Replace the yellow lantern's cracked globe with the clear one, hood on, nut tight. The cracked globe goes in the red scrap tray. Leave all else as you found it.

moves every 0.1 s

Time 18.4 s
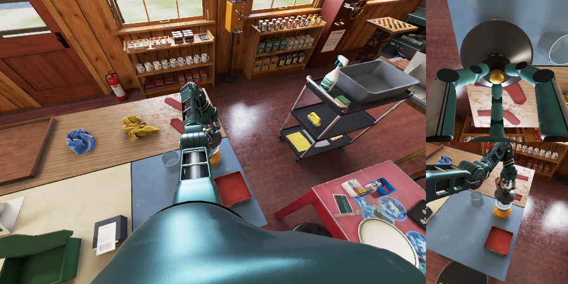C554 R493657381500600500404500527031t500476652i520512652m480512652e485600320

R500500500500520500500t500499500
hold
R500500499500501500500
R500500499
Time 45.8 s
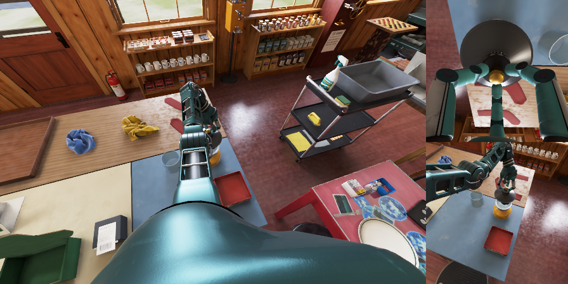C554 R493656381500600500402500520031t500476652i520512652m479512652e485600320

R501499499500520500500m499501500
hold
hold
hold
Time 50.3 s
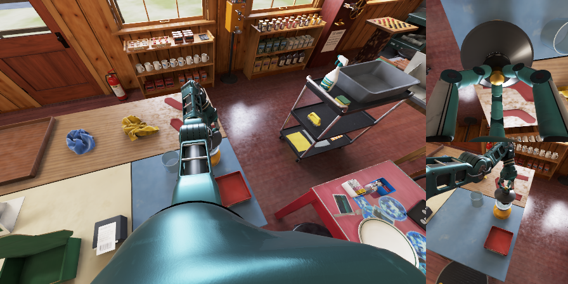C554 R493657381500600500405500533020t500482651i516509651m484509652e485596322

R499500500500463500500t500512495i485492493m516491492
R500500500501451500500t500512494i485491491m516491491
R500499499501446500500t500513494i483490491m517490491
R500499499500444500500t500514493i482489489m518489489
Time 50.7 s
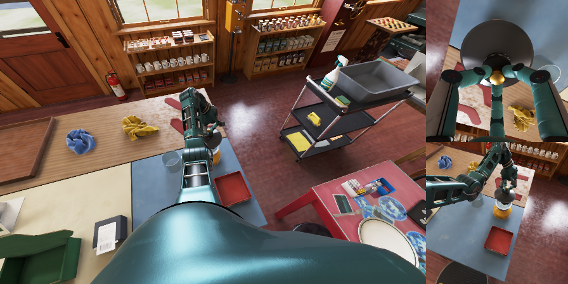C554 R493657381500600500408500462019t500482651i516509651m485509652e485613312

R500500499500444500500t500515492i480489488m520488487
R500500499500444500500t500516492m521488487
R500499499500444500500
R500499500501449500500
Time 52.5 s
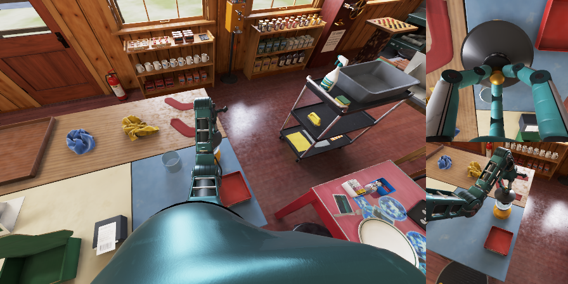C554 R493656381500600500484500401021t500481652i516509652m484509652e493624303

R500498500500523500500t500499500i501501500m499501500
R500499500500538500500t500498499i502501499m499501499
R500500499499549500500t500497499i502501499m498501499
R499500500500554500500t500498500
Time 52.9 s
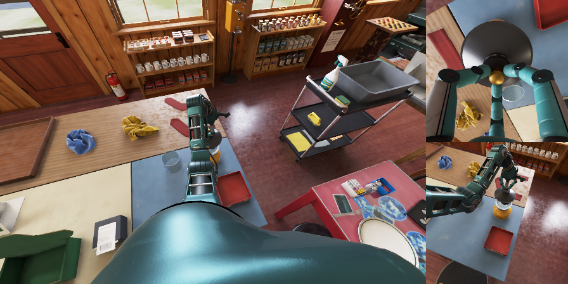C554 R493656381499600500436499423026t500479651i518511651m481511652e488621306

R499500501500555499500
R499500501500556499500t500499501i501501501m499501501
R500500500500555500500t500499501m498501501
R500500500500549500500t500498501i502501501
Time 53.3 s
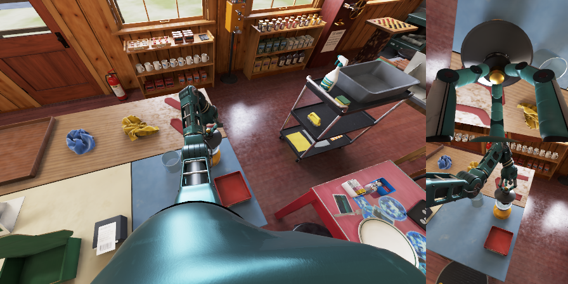C554 R493656381500600500400500495030t500477652i520512652m480512652e485609315

R500499501500543500500
R500499500500535500500
R501499499499520500500
hold
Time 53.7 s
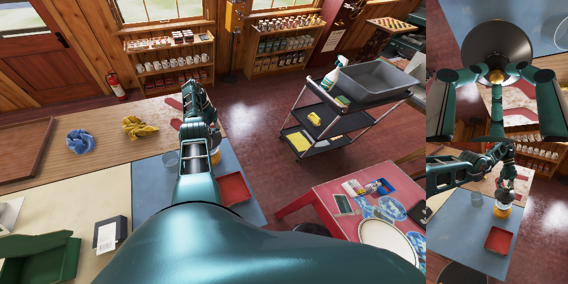C554 R493656381500600500410500544032t500476653i521512652m479512652e485594323

R500500500
hold
hold
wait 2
R500501500
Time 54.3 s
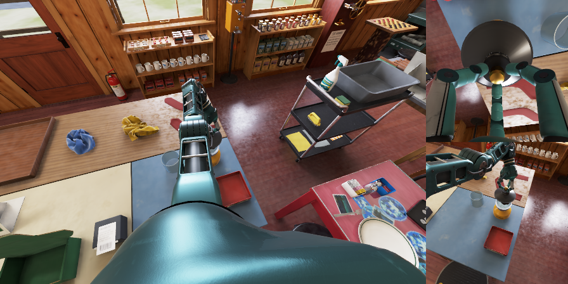C554 R493656381500600500410500544032t500476653i521512652m479512652e485593324

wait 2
Rt500501500i499500500m501499500
Rt500505500i496498500m504498500
R500501500500499500500
R500501500500497500500t500505500i496498500m504498500
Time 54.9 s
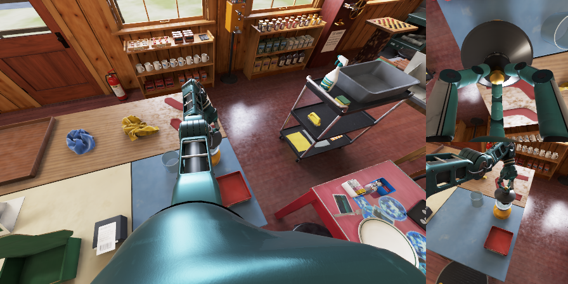C554 R493656381500600500410500544027t500478653i519511652m481511653e485593324

R500501500500489500500t500503498i496498498m504498498
R499501500500478500500t500508496i490494495m510494495
R499501501501463500500t500510495i488493493m513493493
R499500500501451500500t500512495i487492493m514492493
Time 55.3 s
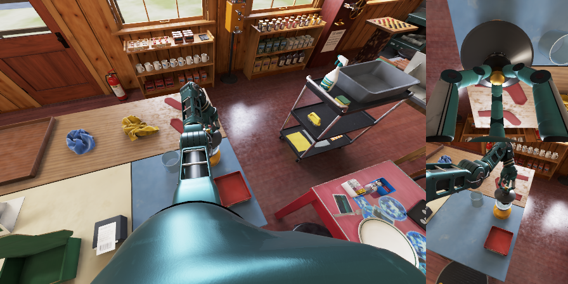C554 R493657381500600500402500521020t500481652i516509651m484509652e484604318

R499500500500445500500t500516492i481489489m518490489
R499500500500444500500t500517491i479488487m521488487
R500500499500444500500m520488487
R500499499501445500500t500516492m519489488
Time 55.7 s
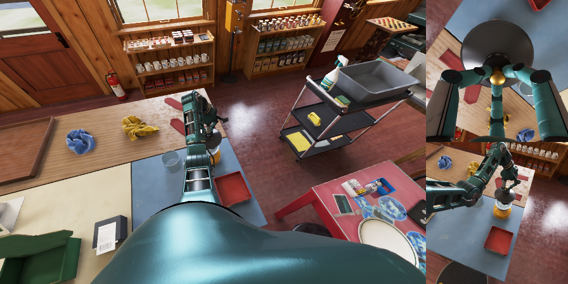C554 R493657381500600499424499435019t500482651i516509651m485508651e487619307

R500499499501445500500
R500499499500448500500
R501499500500468500500
R501499500501489501500
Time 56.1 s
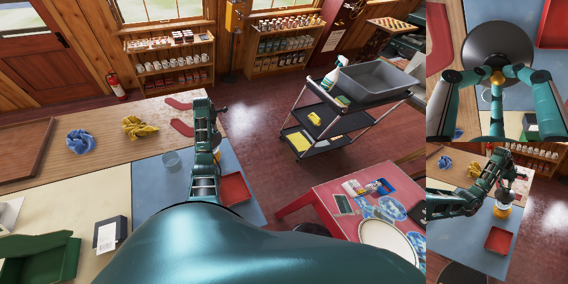C554 R493657381501600500483500401019t500483651i516509651m485509651e492624303

hold
R500499500500500500500t500513494i483489490m516490490
Rm516491491
Rt500510495i487492493m512493493
Rt500504498i495497498m504497498
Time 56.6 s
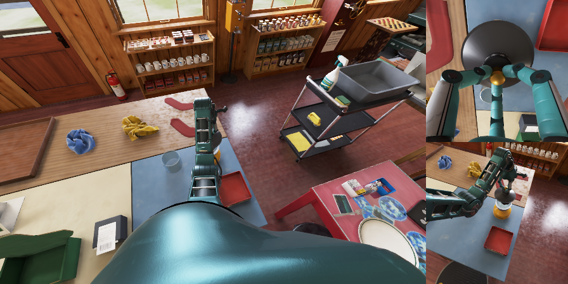C554 R493657381500600500484501401019t500482651i516509651m485509651e492624303

R501499500500502500500t500499500i501500500m499500500
R500498500500511500500t500499500
R500498500500523500500t500499500i501501500m499500500
R500499499499538501500t500498500i502501500m499501500
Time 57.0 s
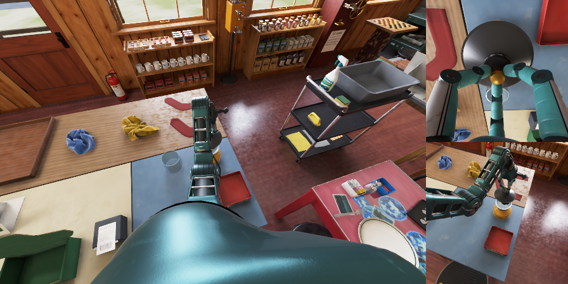C554 R493656381500600501468501405024t500480652i518510652m483510652e491624303

R500500499499549500500i502501499m498501499
R499500500500554499500t500498499
R499500501500555499500
R499500501500556500500t500499500i501500500m499501500
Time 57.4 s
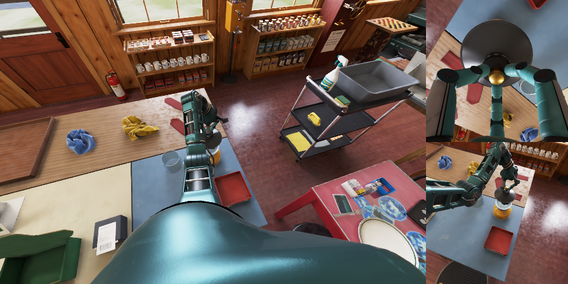C554 R493656381500600500411500455028t500478651i520511651m481511651e486616310

R500500501500555500500t500498501i501501501m498501501
R501500500500549499500m498501501
R501500500500542500500t500498501i501501501m498501501
R500500500500535500500
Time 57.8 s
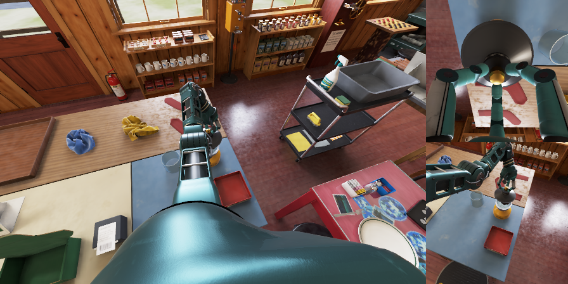C554 R493656381500600501404500527031t500476652i521512652m479512652e485600320

R500499500499520500500
hold
hold
Rt500501500
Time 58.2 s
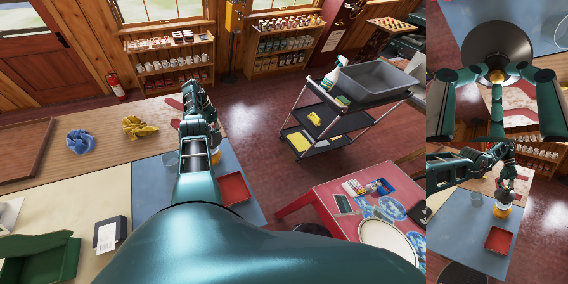C554 R493656381500600500410500544032t500475652i521512652m479512652e485592324

Rt500505500i497498500m504498500
R500501500500499500500
R500502500500497500500t500505500i496498500m504498500
R500501500500489500500t500501500i499499500m501499500
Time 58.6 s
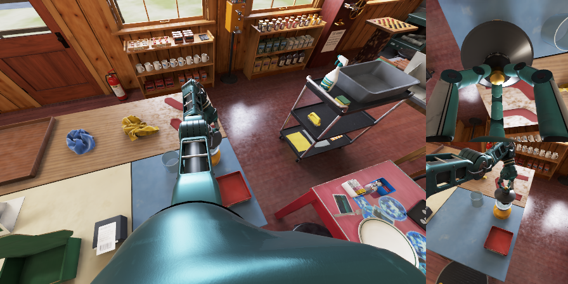C554 R493656381500600500408500540024t500480653i518511652m482510652e485593324

R500500500500478500500t500506497i492496496m508496496
R499500500501463500500t500512494i485491492m515491492
R499500500501451500500t500510495i489493494m511494494
R499500500500445500500t500511495i488493494m511493494
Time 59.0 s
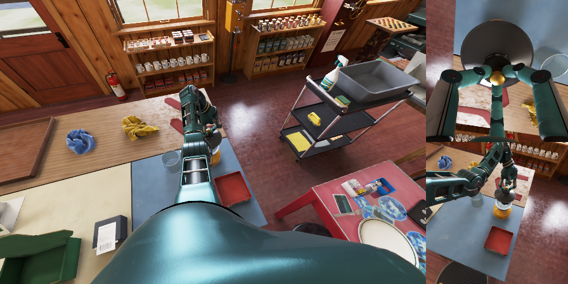C554 R493657381500600500402500481020t500482652i516509651m485509651e485609315

R499500500500444500500t500513494i486492492m514492492
R500500500501445500500t500515493i483490490m517490490
R500500500501445500500t500517491i481489488m519489488
R500499500500445500500t500518490i478487486m522487486
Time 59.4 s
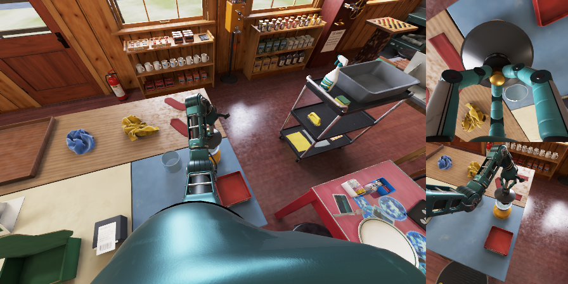C554 R493657381500600500448500415019t500482651i516509651m485509651e488621306

R500499500500448500500t500519490m523487485
R500499500501467500500i478487486
hold
Rt500516491i481489488m520488487
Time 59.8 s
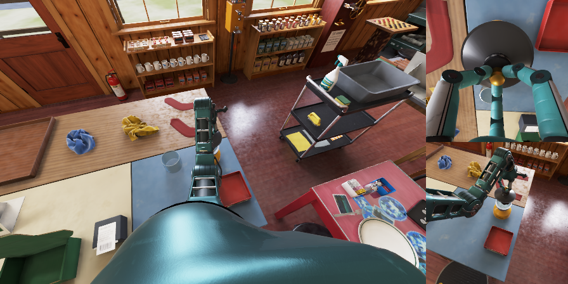C554 R493657381500600500485500401019t500483651i516509651m485509651e492624303

Rt500512494i485491492m516491491
Ri485491492
Rm516490491
Rt500507497i492495496m508495496
Rt500501500i499500500m501500500
R500499500500506500500t500499500i501500500m499500500
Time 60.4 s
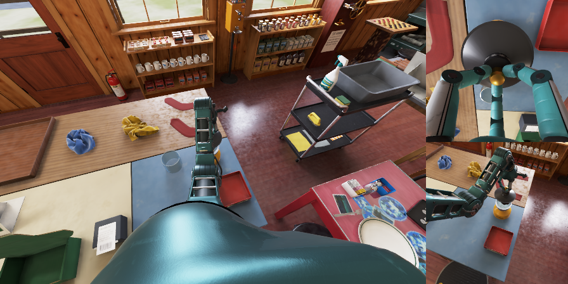C554 R493656381500600500483500401022t500481652i517510651m483510652e493624303

R500499500500515500500t500499500i501501500m499501500
R500499500499529500500t500498499i501501499m499501499
R499499500499543500500t500497499i502501499m499501499
R499500500500552500500m499501499
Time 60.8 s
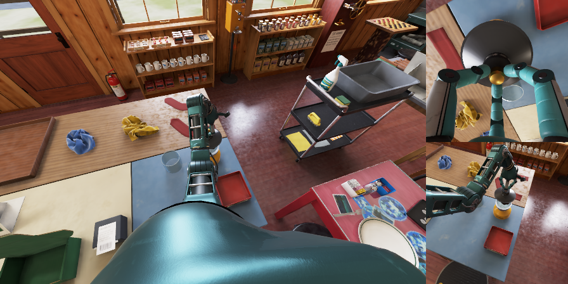C554 R493656381499600500437499422026t500479651i519511651m482511651e489622305

R499500500500555499500t500499500
R500500500500543499500t500498501i501501501m498501501
R500499501500521499500t500498501i502501501m498501501
R500500500t500498501i502501501m498501501
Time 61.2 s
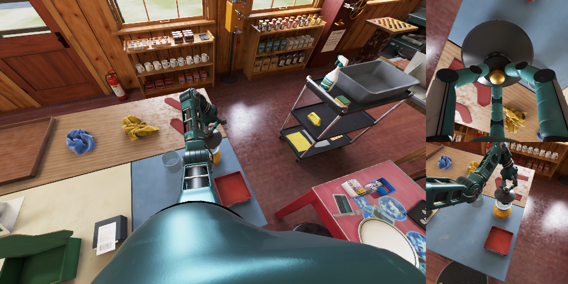C554 R493656381500600500408500461030t500477652i520512651m480511651e486615311

Rt500498501i502501501m498501501
hold
R500500500
Rt500503500i498499500m502499500
Rt500505500i496498500m504498500
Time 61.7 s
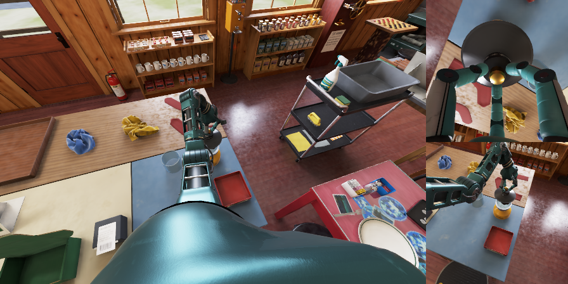C554 R493656381500600500408500461031t500477653i521512652m479512652e486615311

R500500500t500505500
R500500500500499500500t500504500i496498500m504498500
R500500500500497500500t500503499i497498499m504498499
R500500500500490500500t500509496i488493494m512493494
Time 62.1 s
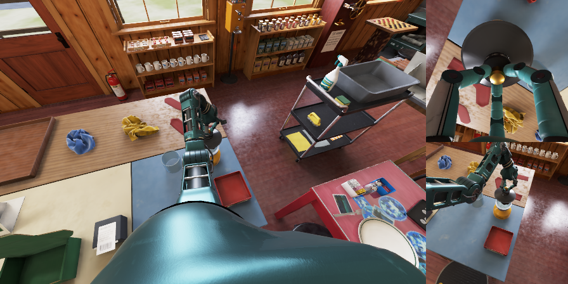C554 R493656381500600500409500458022t500481652i518510652m483510652e485615311

R500500500500480500500t500512494i485491492m515491492
R500500500500464501500t500511495i487492493m512493493
R500499500500451501500t500510496
R500499499501445500500t500510495i487492493
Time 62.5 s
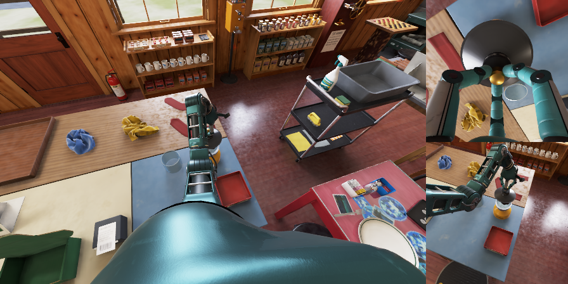C554 R493656381500600499448499415020t500482652i517510652m485509651e489621306

R500498499501448500500t500512495i485491492m514492493
R500499500501468500500t500513494i483490491m515491492
R501500500500489500500t500514493i482489490m517490490
R500500500t500511494i486491492m513492492
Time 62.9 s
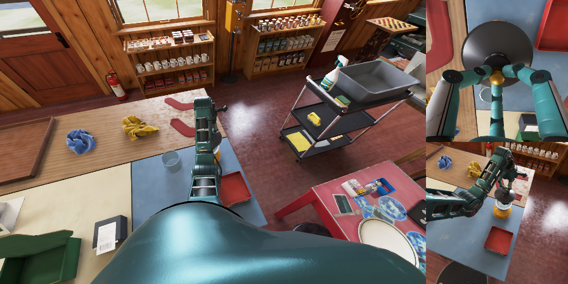C554 R493656381500600500485500401019t500482652i516509651m485509651e492624303

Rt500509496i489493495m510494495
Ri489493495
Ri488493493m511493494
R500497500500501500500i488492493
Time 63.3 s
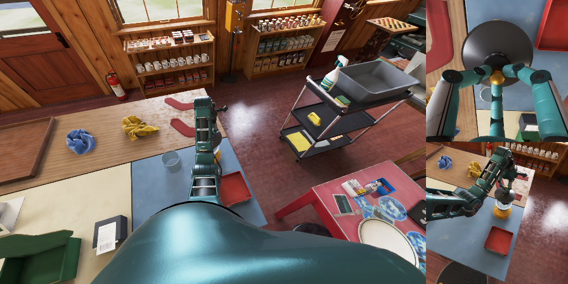C554 R493656381500600500484500401020t500482652i516509652m485509651e492624303

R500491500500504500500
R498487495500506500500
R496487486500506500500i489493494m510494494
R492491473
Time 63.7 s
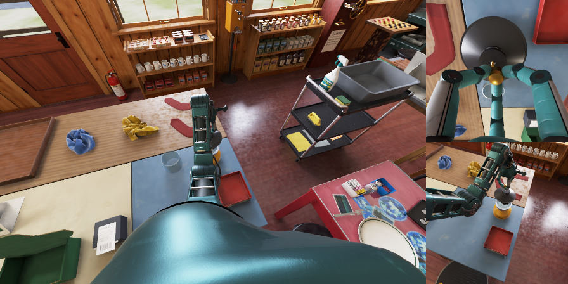C554 R492651377500600501477501403019t500481652i515509651m485508651e491624303

R488497460t500512495i490493495m510493495
R486505453t500515493i487491493m512492494
R485513451499499500500t500517491i485490491m514491492
R486524454499498500500i485490491m515490491
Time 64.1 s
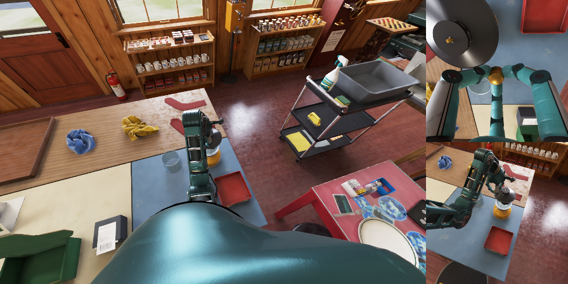C554 R486654358500600501478501403019t500481652i515509651m486508651e489634290

R488534459t500516492i486490492m514491492
R490542468499499500500t500514494i488491494m511492494
R493548477t500511495i491493496m508493496
R495552484499499500500t500512494i491492495m508493495
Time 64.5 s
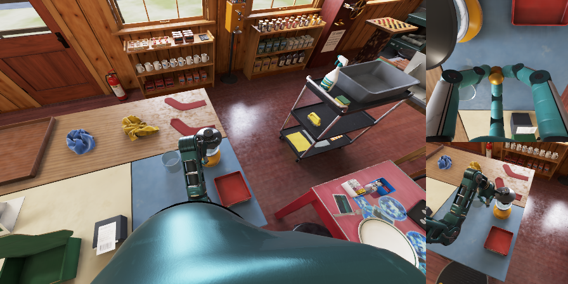C554 R482673345500600500479500402019t500481652i515509651m485508651e489643271

R497554490t500513494i491492494m509493495
R498554493t500514493i490491493m510492494
R498554494t500515493i488490493m511491494
R499553495t500516492i488490493m512490493
